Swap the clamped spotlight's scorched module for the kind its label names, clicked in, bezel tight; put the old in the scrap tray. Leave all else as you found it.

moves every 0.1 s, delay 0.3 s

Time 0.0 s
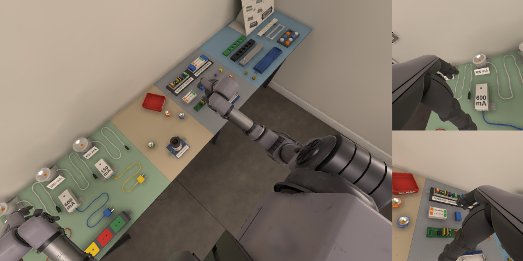C570 R511671362490599504463492593096t515488623i526605624m505606625r484606622l460602603e582648283 L349672226494599510597508476096t515512623i526395624m505394625r484394622l460398603e443646173

hold
R500498500 L500498500
R500492500e500492500 L500492500e500492500
R500483500e500483500 L500483500e500483500
R500475500e500477501 L500475500e500477500
R500473500e500477502 L500474500e499477500
R500475500e500477502 L500475500e499478500
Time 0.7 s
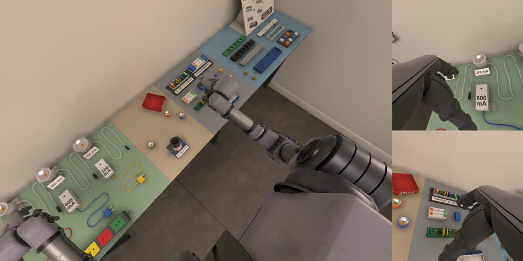C569 R511665368490599504463492593096t515488623i526605624m505606625r484606622l460602603e582644289 L350666231494599510597508476096t515512623i526395624m505394625r484394622l460398603e443642179

R500478500e500478500 L500478500e500478500
R500479500e500478500 L500478500e500478500
R500479500e500478500 L500479500e500478500
R500479500e500479500 L500479500e500479500
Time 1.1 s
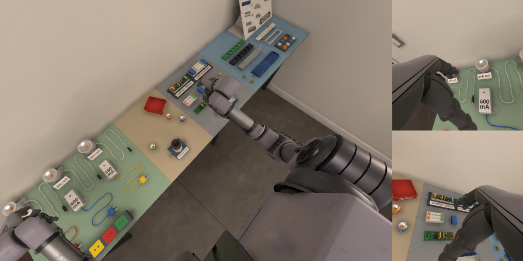C569 R510666367489599504462492592096t515488623i526605624m505606625r484606622l460602603e582645290 L350667230494599510597508477096t515512623i526395624m505394625r484394622l460398603e443643178

R500482500e500479499 L500482500e501479500
R500488500e499483497 L500488500e502482500
hold
hold
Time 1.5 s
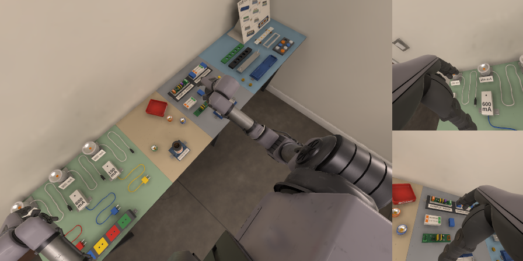C568 R511666365489599504462492592096t515488623i526605624m505606625r484606622l460602603e583645287 L351666227494599510597508476096t515512623i526395624m505394625r484394622l460398603e445644175

hold
hold
hold
B501502500
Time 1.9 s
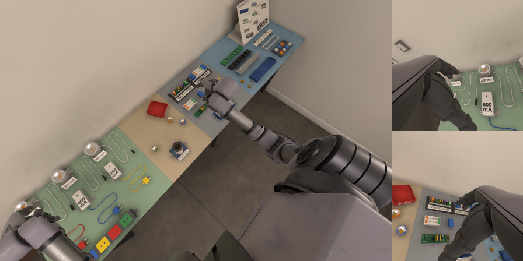C569 R509667365490599504463492593096t515488623i526605624m505606625r484606622l460602603e580644285 L348668229494599510597508475096t515512623i526395624m505394625r484394622l460398603e441642176

B504510500
B510522500
B516534500
B520545501
B524553501
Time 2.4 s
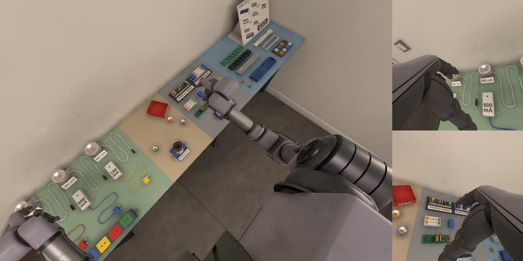C569 R510667362490599504462492592096t515488623i526605624m505606625r484606622l460602603e583644284 L350668224494599510597508477096t515512623i526395624m505394625r484394622l460398603e445642172

B526557501
B528560500
B527560500
B525556500
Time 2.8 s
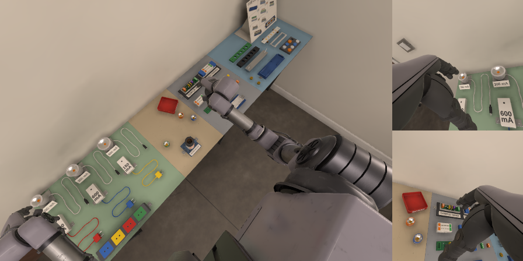C568 R509667368489599504462492592096t515488623i526605624m505606625r484606622l460602603e581644289 L349668229494599509597508477096t515512623i526395624m505394625r484394622l460398603e443643178

B522551501
B519542501
B514531500
B509519500
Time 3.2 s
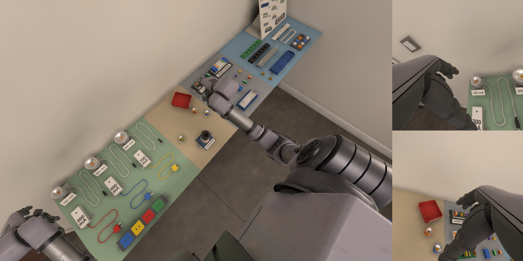C569 R509668366489599504462492592096t515488623i526605624m505606625r484606622l460602603e584646289 L350669227494599510597508477096t515512623i526395624m505394625r484394622l460398603e447643177

hold
hold
hold
hold
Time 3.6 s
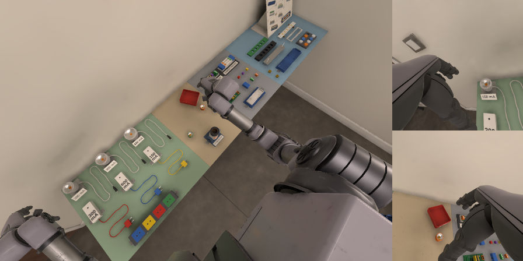C569 R512667362490599504463492593096t515488623i526605624m505606625r484606622l460602603e584644283 L351667226494599510597508475096t515512623i526395624m505394625r484394622l460398603e445642173

hold
hold
hold
hold
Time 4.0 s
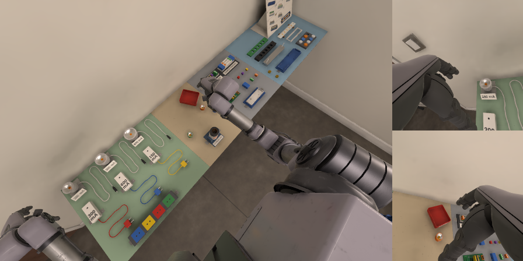C569 R513666362490599504463492593096t515488623i526605624m505606625r484606622l460602603e584644283 L351667226494599510597508475096t515512623i526395624m505394625r484394622l460398603e445642173

Rr501487501l501497502
Rr503461494l505476506
Rr505440468l511445493
Rr503451451l512441464
Rr501477454l506465452
hold
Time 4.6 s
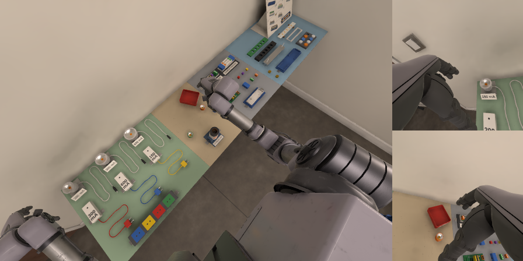C569 R513666362490599504463492593096t515488623i526605624m505606625r486588622l462594607e584644283 L351667226494599510597508475096t515512623i526395624m505394625r484394622l460398603e445642173

Rl500500489
Rt500501500i500499500m500499500l500501496
R502505499498504500500t500504501i500496501m500496500r500500499 L500497501
R505513498496510500500t500507501i499493501m500493500 L500494502501500501500
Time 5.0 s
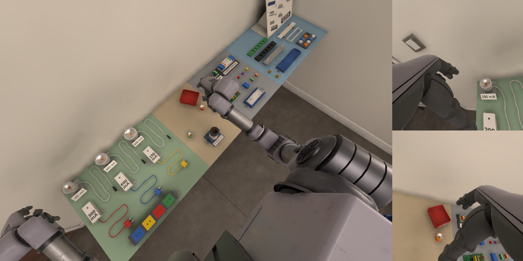C569 R513666362490599504463492593096t515488623i526605624m505606625r489540568l473537562e584644283 L351667226494599510597508475096t515512623i526395624m505394625r484394622l460398603e445642173

R510526495492521500500t500508501i499491501m500490500 L500487505502501503500
R516539490489532500500t500507500i500495500m500489500 L500481507503502505500
R519547483488540500500t500505500i500496500m500495500 L500480507503502504500
R520551476489545498500t500505500i500497500m500496500 L500485505503501503500
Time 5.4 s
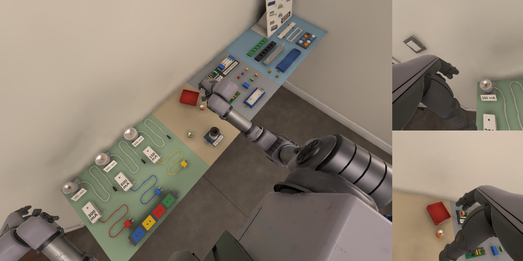C569 R514670362490599501472496596091t515493624i525599626m505601625r489540566l473538559e583644282 L351665227493599511597509475096t515512623i526395624m505394625r484394622l460398603e445642173

R519550469492547496500t500503500i500501500m500499500 L500492502
R517547463495547494500t500514501i500495501m500493500r500500498l500500499
R514541458499545492500t500501500i500499500m500499500r500501500l500500501
R512535454502543490500m500501500r500500501l500500501
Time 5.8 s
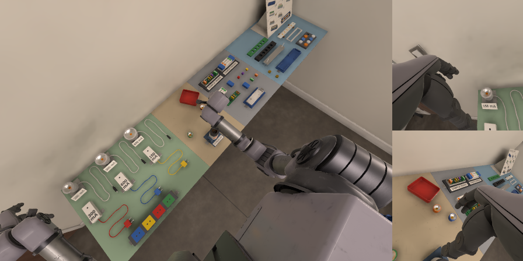C569 R522689354488599491530512595077t515501624i525593626m505592625r489540566l473538559e574649272 L351658230488598515595515474096t515512623i526395624m505394625r484394622l460398603e444642173

R507524460504534490500i500500499r500500501 L500500500
R504515470504524492500m500501500
R501507485502512495500
R501503494501505498500
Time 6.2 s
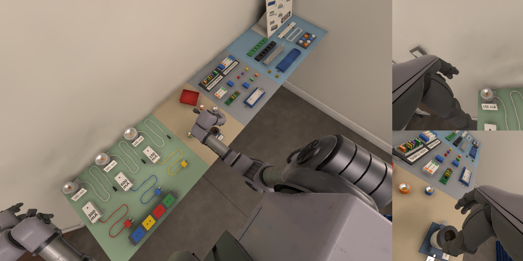C569 R527704339493600496576508565072t515505625i525592626m505590625r489540566l473538560e561652259 L351658230488598515595515474096t515512623i526395624m505394625r484394622l460398603e445642173

hold
hold
hold
hold
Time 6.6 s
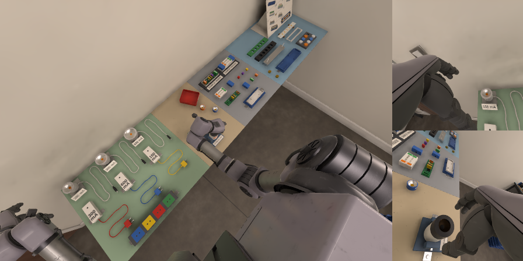C569 R529708331500600501589500546074t515502624i525591625m505591625r489540566l473538560e555652254 L351658230488598515595515474096t515512623i526395624m505394625r484394622l460398603e445642173

R502505503500506500500t500503500i500497500m500498500
R504511506500513500500t500506500l500500499
R505518509500522500500t500518500i499491501m500492500r500500497l500500498
R505522509500528500500t500503500i500498500m500499500r500500499l500500499
R503523506499531500500t500495500i500501500r500500501l500500501
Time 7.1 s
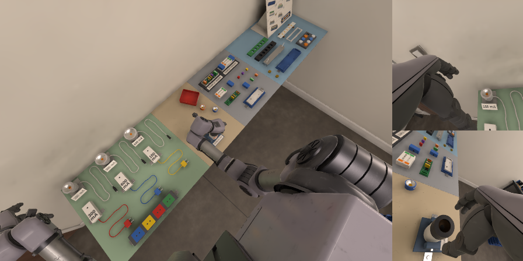C569 R529709331500600500591500541071t515504624i524590625m505590625r489540566l473538560e555652255 L351658230488598515595515474096t515512623i526395624m505394625r484394622l460398603e444642173

R501521502499530500500l500500501
R500516500500524500500i500502500r500500501
R500512500500518500500t500502500i500499500m500498500
R501506500500510500500t500507500i500495500m500494500
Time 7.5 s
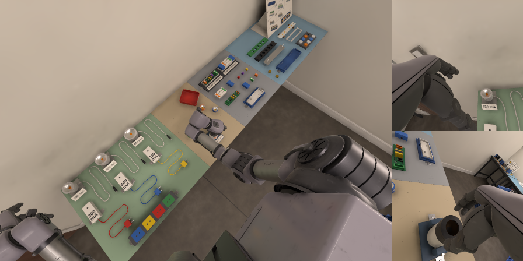C569 R531718334500600500600500503065t515508625i524587626m505588625r489540566l473538559e550650267 L351658230488598515595515474096t515512623i526395624m505394625r484394622l460398603e445642173

Rt500510500i499491500m500491500
Rt500511500i499490500m500490500
Rt500510500i499489500m500489500
Rt500499500i500499500m500499500
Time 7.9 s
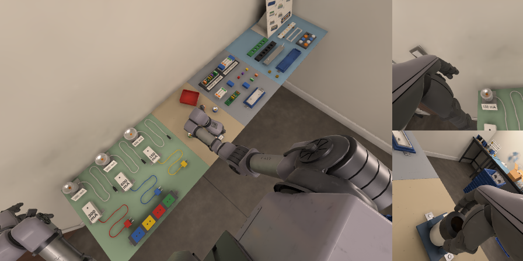C569 R531722334500600500598500481059t515510625i524584626m505585625r489540566l473538560e546648274 L351658230488598515595515474096t515512623i526395624m505394625r484394622l460398603e445642173

R499501500t501520496i499491498m500491497r500500498l500500499
Rt504542487i499481495m500481493r500500497l500500497
R499500500t506554477i498473493m500473490r500500497
Rt506552478r500500497l500500497
Rt506553477i498470492m500470490r500500497l500500498
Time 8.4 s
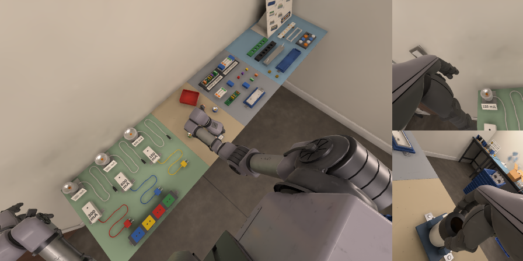C569 R531722334500600500598500481051t515514625i523578626m505580626r489540566l473538559e546648274 L351658230488598515595515474096t515512623i526395624m505394625r484394622l460398603e444642173

Rr500500497l500500498
Rr500500497l500500498
hold
R500500498t506553476r500501497l500501498
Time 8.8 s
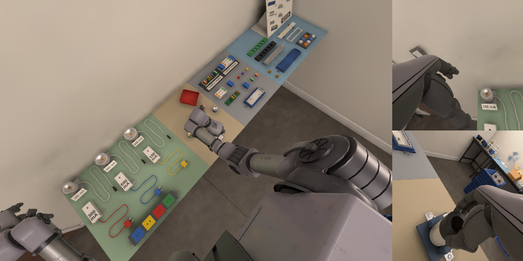C569 R531722334500600500598500481048t515517624i523578625m505580625r489540562l473538556e546648274 L351658230488598515595515474096t515512623i526395624m505394625r484394622l460398603e445642173

R500500497500498500500
R500500497500488500500
R500500497500476500500r500501499l500501498
R500500498500460500500
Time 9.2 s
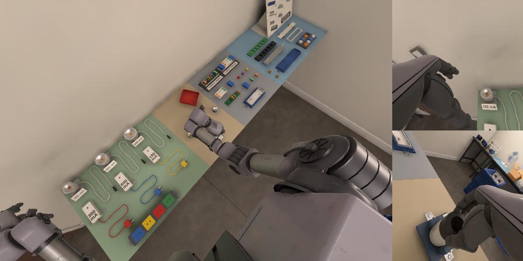C569 R531722334500600500598500481048t515516625i523578625m505580625r488540558l473538553e546648274 L351658230488598515595515474096t515512623i526395624m505394625r484394622l460398603e445642173

R500500498500447500500
R501500498500440500500
R501500498500440500500
R502500498500440499500 L501500500
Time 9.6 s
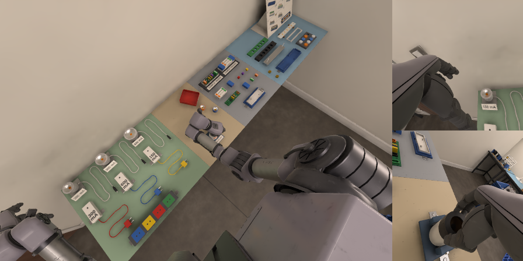C569 R531722334500600500599500511048t518516625i523578625m505580625r488542556l472539551e549650266 L351658230488598515595515474096t515512623i526395624m505394625r484394622l460398603e445642173

R502500499501439500500t502542485i498478495m500478493r500501500l500501500
R502500499500439500500t500516497i499492499m500492498
R503500499500440500500t501500500i500501500m500500501r500499500l500499500
R503500500500443500500t501500500m500501500r500499500l500499500
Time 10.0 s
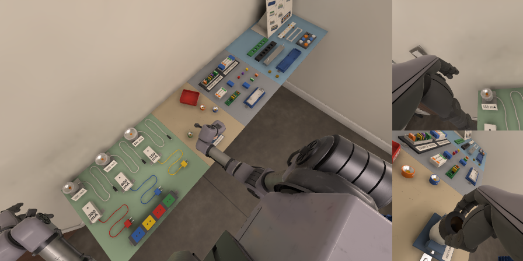C569 R530722334500600499567501574048t516516625i523578625m505580625r488542556l472539551e564652251 L351658230488598515595515474096t515512623i526395624m505394625r484394622l460398603e445642173

R503500500500445501500t500501500i500501500m500501500
R501500500500448501500t498504500m500499499r500499505l500499504
R500499500500449501500t499520497i499491499m500491498r500499508l500499507
R500499501500449501500t501538490i498481497m500482495r500499505l500499505
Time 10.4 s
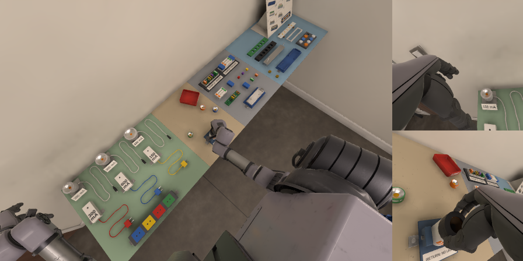C569 R531722333501600499479501598052t517513625i523580625m505581626r488542556l472539551e583649249 L351658230488598515595515474096t515512623i526395624m505394625r484394622l460398603e445642173

R500499501500449501500t505553477i498471493m500473491r500501499l500501500
R500499501500448501500t505552478i498472493m500474491r500500497l500500498
R499499501499445501500t504547481i498475494m500476492r500500497l500500498
R499499501499442501500t504541486i498479496m500480494r500501497l500501498
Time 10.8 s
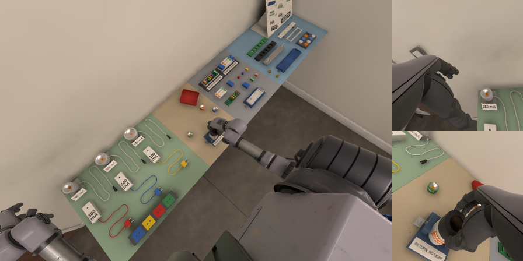C569 R531723333501600500419501559049t516515625i523580625m505580625r489540563l473538557e596644260 L351658230488598515595515474096t515512623i526395624m505394625r484394622l460398603e445642173

R499499501499441501500t503533491i499484497m500484496r500501497l500501498
R499499501499440500500t502525495i499488499m500488498l500501498
R499499501499441500500t502517497i499491499m500492499r500501498l500501498
R499499500499440500500t501513498i499493499m500494499l500501498
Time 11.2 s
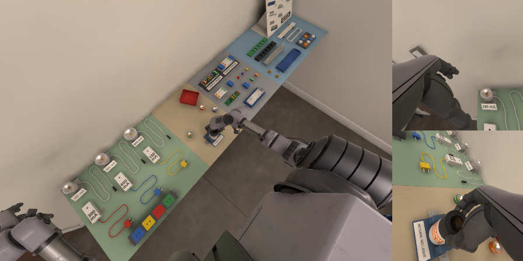C569 R531723333501600500401501487048t516516624i523579625m505580625r488541559l473539554e596640279 L352658230488598515595515474096t515512623i526395624m505394625r484394622l460398603e445642173

R499499500499440500500t501510499i499495500m500495499
R499499500499443499500t501507500i500497500m500497500
R499499500499452499500t500503500i500499500m500499500l500500501
R499499499499466499500t500501500i500500499m500501500
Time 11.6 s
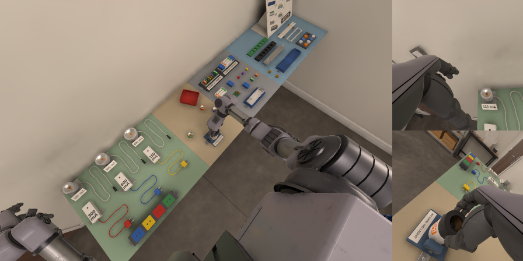C569 R531722334500600501435501424050t517516625i524580625m505580625r488542556l472540552e576642291 L351658230488598515595515474096t515512623i526395624m505394625r484394622l460398603e445642173

R500499499500482499500t499500500i500501500
Rm500501500
Rt499500500i500501501m500501500
R499500500t500498499i500503500m500504500
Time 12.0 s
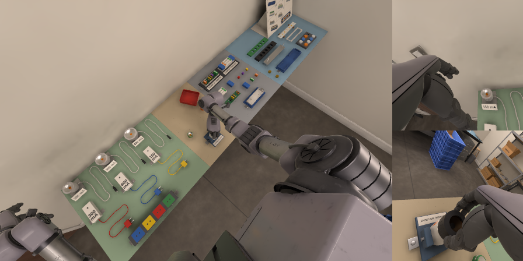C569 R531722334499600500507500400052t517514625i524581625m505581626r488543556l472540552e557643293 L351658230488598515595516474096t515512623i526395624m505394625r484394622l460398603e445642173

Rt499493499i501506500m500506500r500498504l500499502
Rt498493499i500504500m500504500r500499505l500499504
R500500500500506500500t499497500i500501500m500501500r500499505l500499504
R500500500500517500500t499501500i500498500m500499500r500499506l500499504
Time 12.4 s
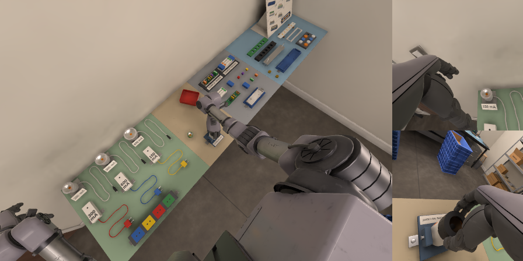C569 R531722333500600500512500401056t517512625i524583626m505583626r488543556l472540552e556643292 L351658230488598515595515474096t515512623i526395624m505394625r484394622l460398603e445642173

R501500500500532500500l500499503
R501500501500546500500m500499500r500499504l500499503
R501500500500555501500
R501500500500560501500
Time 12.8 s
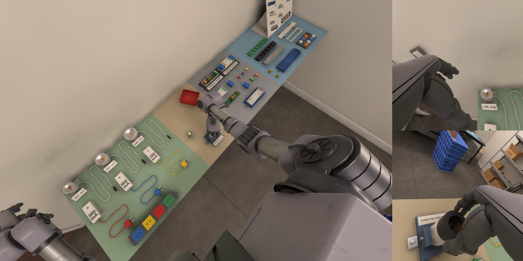C569 R531722333500600500502500400064t516507624i524586626m505586626r489541562l473539556e558643292 L351658230488598515595515474096t515512623i526395624m505394625r484394622l460398603e445642173

R501500499500559501500
R500500499500560501500
R500500499501559501500
R500500499501560501500
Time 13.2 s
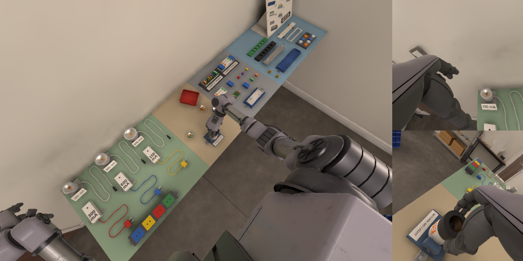C569 R531722334501600500435501424062t515508624i524585626m505586626r489540566l473538559e578642290 L351658230488598515595515474096t515512623i526395624m505394625r484394622l460398603e444642173

R499499500501558502500
R499499500501555502500
R499499500502551501500
R499500499502551500500
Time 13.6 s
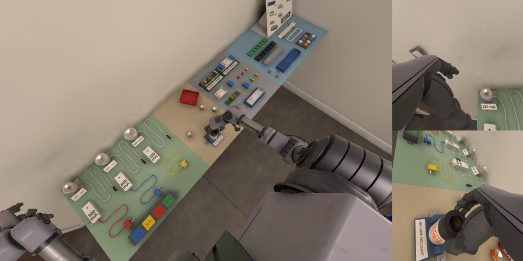C569 R531722333502600500401502486062t515508624i524585626m505586626r489540566l473538559e597641277 L351658230488598515595515474096t515512623i526395624m505394625r484394622l460398603e444642173

R499500499501549500500
R499500500501551500500
R499500500501553499500
R499500500502555499500
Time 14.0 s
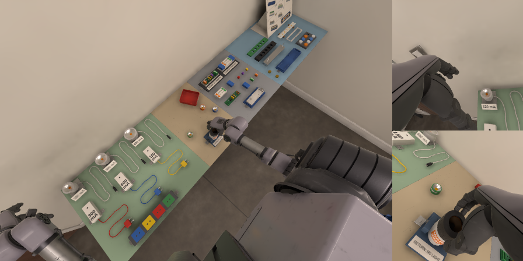C569 R531722333500600499419501559062t515508624i524585626m505586626r489540566l473538559e595645259 L351658230488598515595515474096t515512623i526395624m505394625r484394622l460398603e445642173

R499499500502557499500
R499499501501559499500
R499499501501559499500
R499499501501560499500
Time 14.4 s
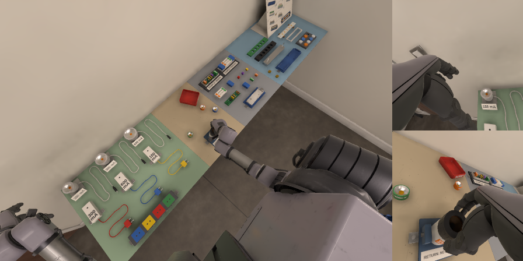C569 R531722333500600499489501599062t515508624i524585626m505586626r489540566l473538559e582649248 L351658230488598515595515474096t515512623i526395624m505394625r484394622l460398603e445642173

R499500500500561499500
R499499500500559499500
R500499500499558499500t500501501
R500499500499552499500t500505501i500497500m500496500
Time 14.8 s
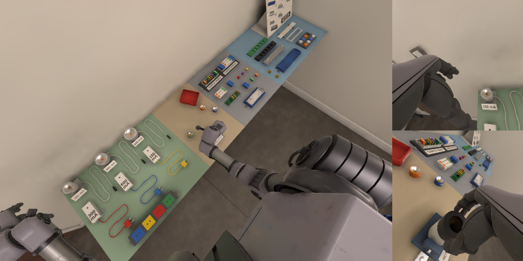C569 R531722333499600500567501574062t515508624i524585626m505586626r489540566l473538559e563652252 L351658230488598515595515474096t515512623i526395624m505394625r484394622l460398603e445642173

R500499501499540499500t500505500i500496500m500495500
R501499500499526499500i500496500m500495500
R500499500499512499500t500503500i500496500m500494500
R500499500499496499500t500499500i500495500
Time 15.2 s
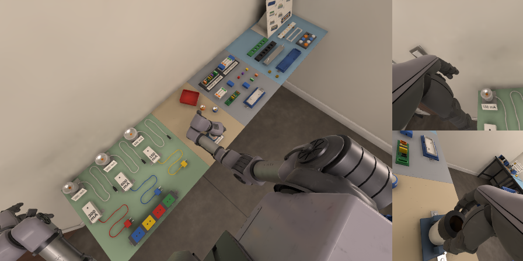C569 R531722333499600501600501505060t515509625i524584626m505585626r489540566l473538559e549650267 L351658230488598515595516474096t515512623i526395624m505394625r484394622l460398603e445642173

R500500500500481500500t501511499i500495500m500494499r500500499
R500500500500466500500t502533492i499485497m500485495r500500497l500500498
R499500500500452500500t505551481i498475494m500476491
R500500500500444500500t505551480i498474494m500476491r500500497l500500497
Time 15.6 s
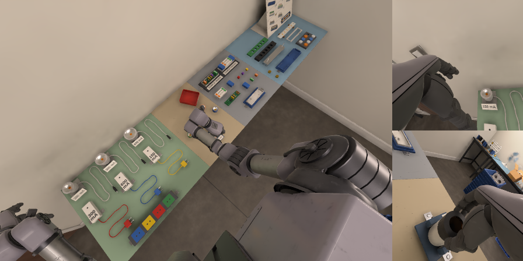C569 R531722333500600500599500484053t515512625i523580626m505579626r489540566l473538559e547649272 L351658230488598515595515474096t515512623i526395624m505394625r484394622l460398603e445642173

R500499500500441500500t504545484i498477495m500478492r500500497
R500499500500441501500t503538488i499481496m500482494r500500497l500500498
R501499500500440501500t503529493i499486498m500486496r500500497l500500498
R501499500501440501500t502521496i499490499m500490497r500501497l500500498
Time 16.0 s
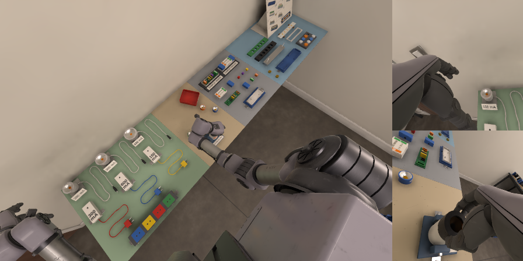C569 R531722333500600499590500544048t515516624i523579625m505578625r489540563l473538557e555651259 L351658230488598515595515474096t515512623i526395624m505394625r484394622l460398603e445642173

R501499500501442501500t502513498i500494499m500493498r500501497l500501498
R501499500500441501500t501509499i500496500m500495499l500501498
R500499501500445501500t500506499i500497499m500496499r500501498l500501498
R500499501500445501500t499513498i500493499m500493498l500501498
